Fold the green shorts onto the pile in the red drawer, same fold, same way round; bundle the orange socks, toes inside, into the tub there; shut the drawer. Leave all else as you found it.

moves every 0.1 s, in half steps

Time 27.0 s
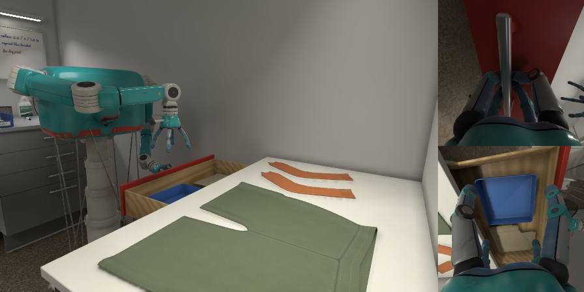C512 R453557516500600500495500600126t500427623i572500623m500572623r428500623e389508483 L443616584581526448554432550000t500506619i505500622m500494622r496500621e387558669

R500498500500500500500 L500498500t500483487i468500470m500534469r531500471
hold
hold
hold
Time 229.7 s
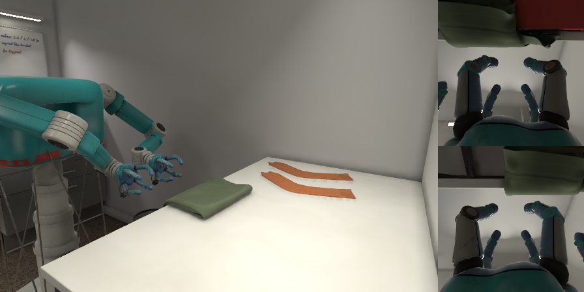C512 R438580471583512446546430555060t500463623i537500623m500536623r463500623e391530441 L460580505583512446531570564060t500537623i536500623m500463623r464500623e417558605

hold
hold
hold
hold
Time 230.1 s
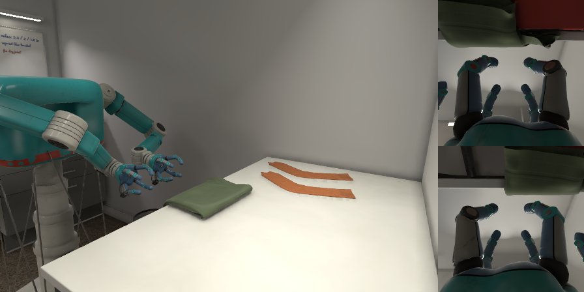C512 R438580471583512446546430555060t500463623i537500623m500536623r463500623e391530441 L460580505583512446531570564060t500537623i536500623m500463623r464500623e417558605

hold
hold
R498496501
hold
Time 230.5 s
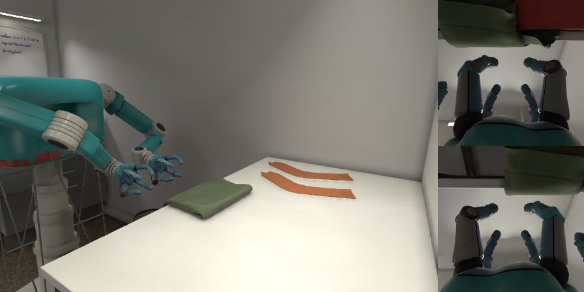C512 R438580471583512446546430555060t500463623i537500623m500536623r463500623e391530441 L460580505583512446531570564060t500537623i536500623m500463623r464500623e417558605

hold
hold
hold
hold
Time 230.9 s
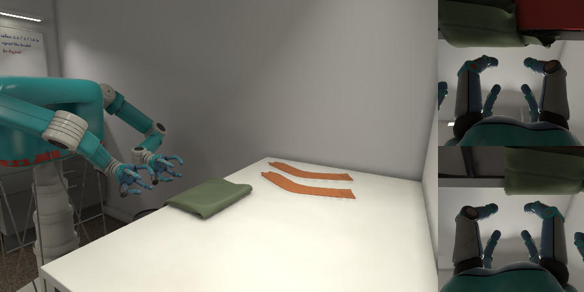C512 R438580471583512446546430555060t500463623i537500623m500536623r463500623e391530441 L460580505583512446531570564060t500537623i536500623m500463623r464500623e417558605

hold
hold
hold
hold
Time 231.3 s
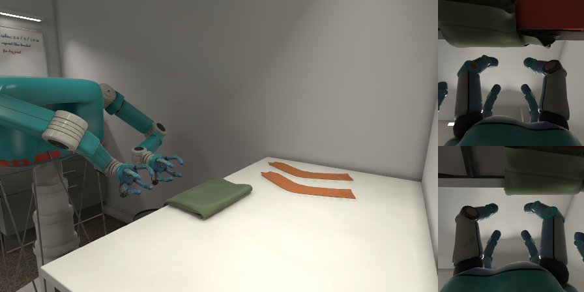C512 R438580471583512446546430555060t500463623i537500623m500536623r463500623e391530441 L460580505583512446531570564060t500537623i536500623m500463623r464500623e417558605

hold
L500496500
R500498500497500500500 L500496500503500500500i501500500
R499498498494500502500 L502494499504500499500
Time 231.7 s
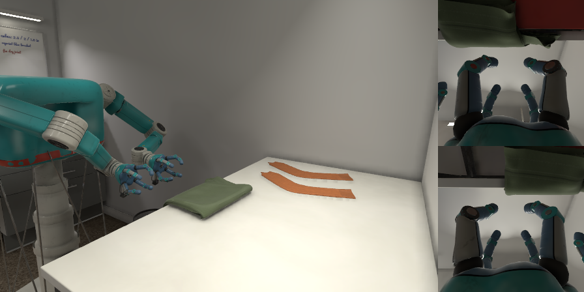C512 R438580471583512446546430555060t500463623i537500623m500536623r463500623e391530441 L460579505583513446531570564060t500537623i537500623m500463623r464500623e417558605

R497498497491498505500m500501500 L502492499504502499500t500501500r499500500
R499496496488496508500 L503492497507502499500
R499496496485494510500t500499500i501500500r499500500 L505490496509502498500i501500500m500499500
R499498496484494511500m500501500 L506490495510502499500t500501500r499500500
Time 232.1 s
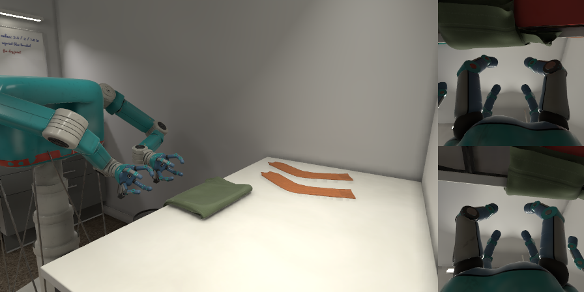C512 R438580470584512448548438562060t500463623i537500623m500537623r463500623e391528441 L461578504583515445533566567061t500537623i537500623m500463623r463500623e419556604

R499498493481494511500m500501500r498500500 L505488493511504498500t500501500i501500500m500498500r498500500
R498496491478492514500t500499500i501500500 L505486493513504497500i501500500
R498496491475490516500t500499500i502500500m500502500 L508486493514504498500t500502500i502500500m500498500r498500500
R499496490470490518500e507474505 L509486492517504498500
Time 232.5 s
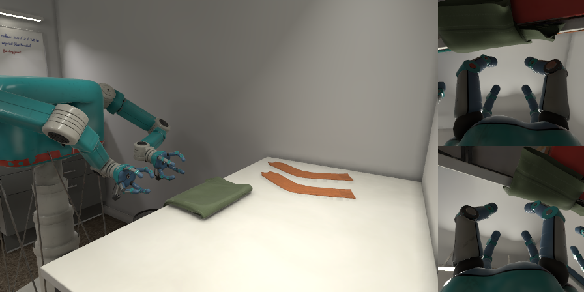C512 R438580469586513451549455574062t500462623i538500623m500538623r462500623e392525440 L463576503581519445536559573063t500538623i538500623m500461623r461500623e422552603

R499498490469490519500t500498500m500502500r499500500e507474508 L509486489519506497500t500502500i502500500m500498500r498500500
R498496491470490518500e505476506 L509484489519506497500
R499496490469490516500i501500500r498500500 L511482488519506497500t500502500i502500500m500498500r498500500
R499498490469490516500m500501500 L511484488519504497500
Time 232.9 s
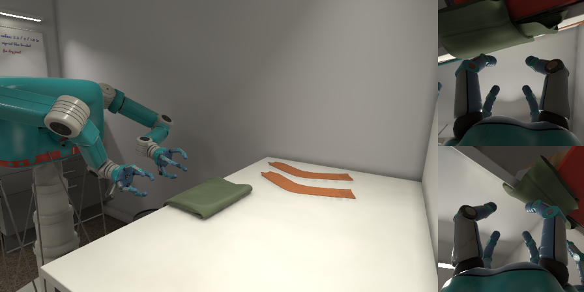C512 R438579466588513454548481586065t500460623i539500623m500539623r461500623e393519441 L465573500579525444540547578067t500540623i540500623m500460623r460500623e427547601

R498496491469490516500t500499500i502500500m500502500r498500500 L509486489519504497500t500502500i502500500m500498500r498500500
R497496490467490517500 L509486489519506497500
R499496490467490517500t500498500i502500500r498500500 L511484488519506497500t500502500i502500500m500498500r498500500e524464485
R499498490469490516500 L511486488519506497500i502500500
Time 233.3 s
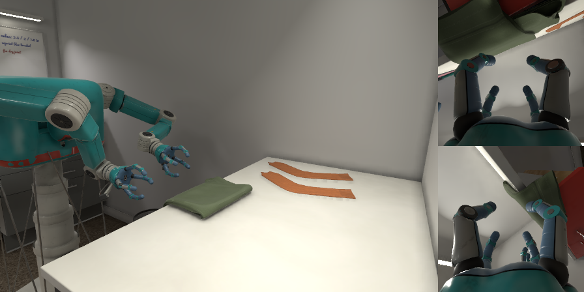C512 R438579464589514458542508591068t500459623i541500623m500541623r459500623e394514442 L468571498578531445544535583070t500542623i542500623m500458623r458500623e432540597

R498498491469488516500m500501500 L510488487520506499500t500502500i502500500m500498500r498500500
R498496491468488515500t500499500i501500500e502474514 L510488487519506497500i502500500
R498496489468488515500t500499500i502500500m500502500r499500500e501480507 L510488487519506497500t500502500i502500500m500498500r498500500
R499496490468490515500e500488500 L509490489519504497500m500498500r498500500
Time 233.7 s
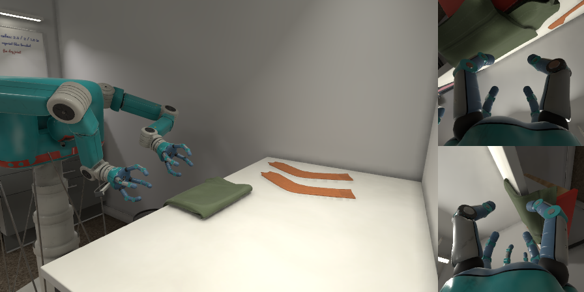C512 R438579462591515462531534589070t500458623i542500623m500542623r458500623e394510444 L470569495576537447548522585074t500544623i544500623m500457623r457500623e436534593

R499496490469490513500t500498500m500502500r498500500e500490497 L510490487519504497500t500502500i502500500m500498500r498500500
R498498491468488512500e500492500 L510494487519506497500m500498500r498500500
R497498490466488513500i502500500m500502500r498500500e500492497 L511494488519506497500t500502500i502500500m500498500r498500500
R498496489466488513500t500499500e500488500 L510492487519506497500i502500500
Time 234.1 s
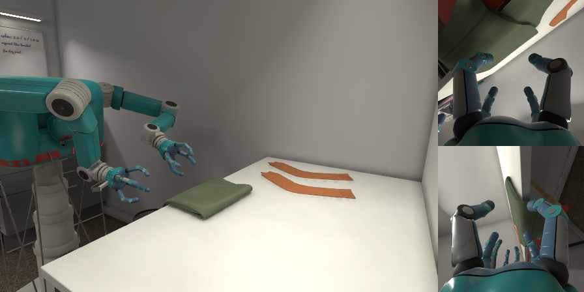C512 R438579460593516466519558579073t500456623i543500623m500543623r457500623e394507443 L473568492575543450552509585078t500546623i545500623m500455623r455500623e438528589

R499496490468488512500t500499500r498500500e500490497 L508496488520506499500t500502500i503500500m500498500r498500500
R499496493468488512500t500499500m500501500e500490500 L510496487519508497500i502500500m500498500r498500500
R497498490465490511500t500498500i501500500m500502500e500492500 L510496487517508496500t500502500i502500500m500497500r497500500
R497496490467488510500r499500500e500490494 L510496487517510496500m500498500r498500500
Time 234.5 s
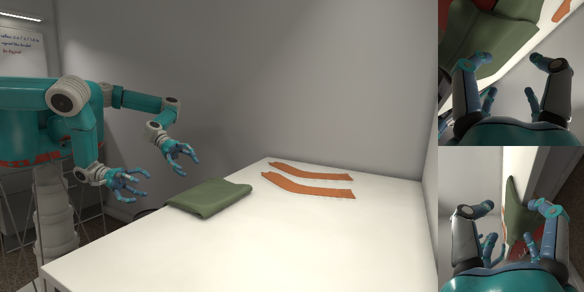C512 R438579458594517470506577563076t500455623i544500623m500544623r455500623e394505443 L475568489573548452556496582081t500548623i547500623m500453623r453500623e441523584

R499496490467488510500i502500500r498500500e500498484 L508496485516512497500t500502500i502500500m500498500r498500500
R499496490467488510500 L507498486517512498500i502500500
R498496491467490510500t500499500i502500500m500501500 L507496486517510498500t500502500i503500500m500498500r498500500
R497498497467492510500e500496506 L507498486516510497500i502500500m500498500r498500500
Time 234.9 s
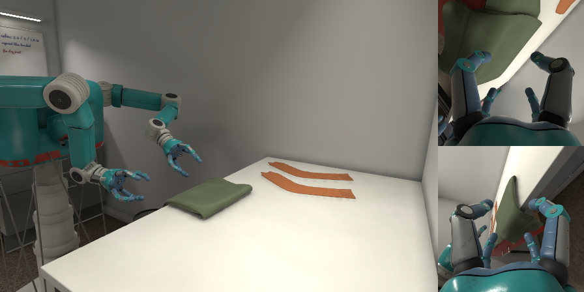C512 R438579456595517474495591542078t500454623i546500623m500546623r454500623e394503442 L477568486570553453563484576085t500549623i549500623m500451623r451500623e442518580

R500498500467492510500t500498500i502500500m500502500r499500500e500498494 L510496487516510497500t500502500i502500500m500497500r497500500
R500498500467492510500i501500500e500500494 L508496485516512497500i502500500
R497496500465494509500i502500500m500502500r498500500e500500494 L508496485517512498500t500502500i502500500m500498500r498500500
R498494501465494509500t500499500i501500500 L508494485516510497500t500502500i502500500r498500500
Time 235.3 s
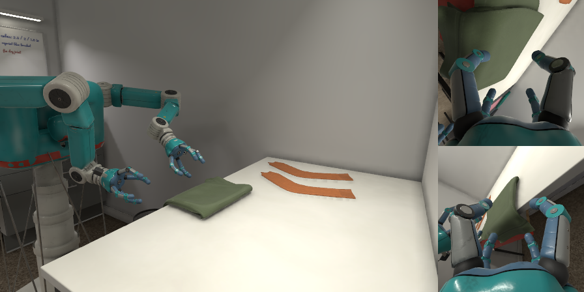C512 R438579455595518475486598517081t500453623i547500623m500547623r453500623e394502441 L479568483567558454569474568089t500551623i551500623m500448623r448500623e443514576

R497498500467494510500t500499500i502500500r498500500e500498506 L508496485516510497500t500502500i502500500m500498500r498500500
R498498501467494510500t500499500i501500500m500501500e500500497 L508498485517512498500t500502500i502500500
R500498500468494509500t500498500i502500500m500502500e500500494 L510496484517512498500t500502500i502500500m500497500r498500500
R498498501465492509500t500499500i501500500r499500500e500500503 L508498482516510497500i502500500m500498500
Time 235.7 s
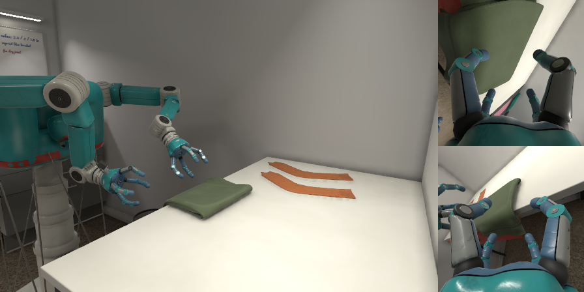C512 R438579455595519474478597491083t500451623i549500623m500548623r452500623e394502442 L481568479564563456574465558094t500554623i553500623m500447623r447500623e443510571

R498494501465492509500t500498500i502500500r498500500e500496503 L510494484516510497500t500502500i502500500m500498500r497500500
R497498500467492510500t500499500i501500500e500498497 L510498484516510497500i502500500m500498500
R499498498467494510500t500499500i501500500m500501500e500500497 L510498484516510497500t500502500i502500500m500498500
R500496500468494509500i501500500 L510496484516510497500i502500500
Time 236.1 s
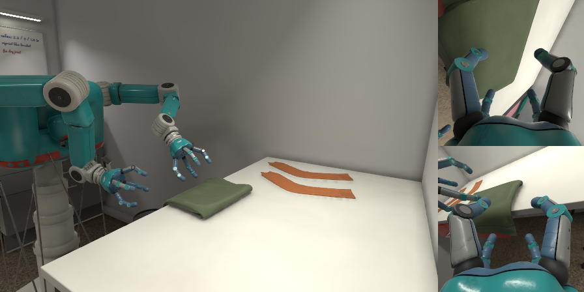C512 R438579455595520474472589465086t500450623i550500623m500549623r450500623e394502442 L484568476563566459577457548098t500556623i555500623m500444623r444500623e443506564

R497496503470492508500t500499500m500502500r499500500e500500503 L510498487514510498500
R497498503472494508500i501500500e501506489 L510504487511508498500r499500500
R499498498477496507500t500499500i501500500r499500500e500508484 L510510487509508498500
R500496500481496506500i501500500 L508518488507506499500
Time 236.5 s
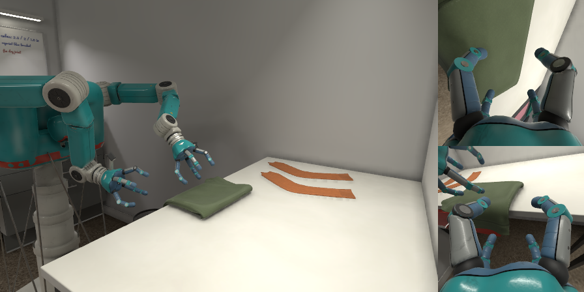C512 R438579455594520474468578446088t500449623i550500623m500551623r449500623e394502441 L486570472561569461579452538099t500556623i556500623m500444623r444500623e442505559

R498496501483496504500 L508518491504504499500
R496502501485496505500 L503526495506504500500
R500496500490496503500 L506516495504504499500
R498496501493498501500 L502510496
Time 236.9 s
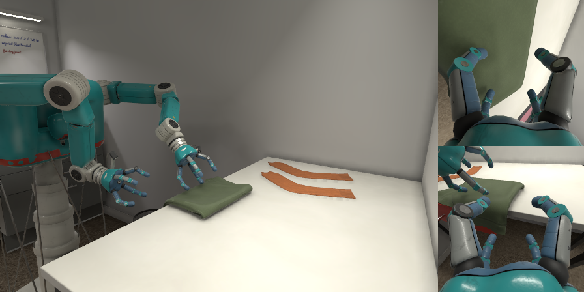C512 R438579455595521475468571437089t500449623i551500623m500551623r449500623e394501443 L488574471560570462580450534099t500556623i556500623m500444623r444500623e441507555

R498496501496500501500 L500506497502502499500
hold
hold
hold
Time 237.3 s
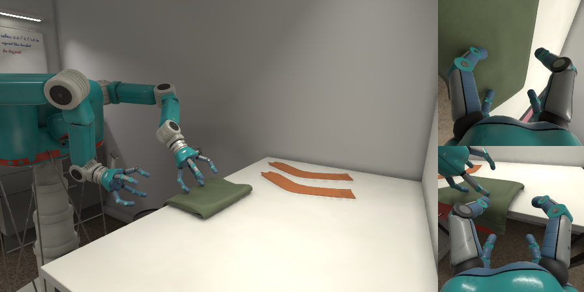C512 R438579455594521475467569436089t500449623i551500623m500551623r449500623e394500443 L488576470560570462580450533099t500556623i556500623m500444623r444500623e441508555

hold
hold
hold
hold
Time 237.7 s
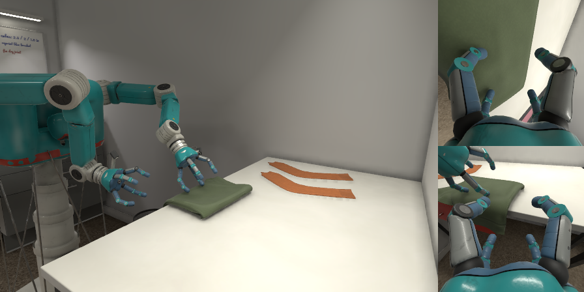C512 R438579455594521475467569436089t500449623i551500623m500551623r449500623e394500443 L488576470560570462580450533099t500556623i556500623m500444623r444500623e441508555

hold
L497498500
L497502500501500502500
L496508498
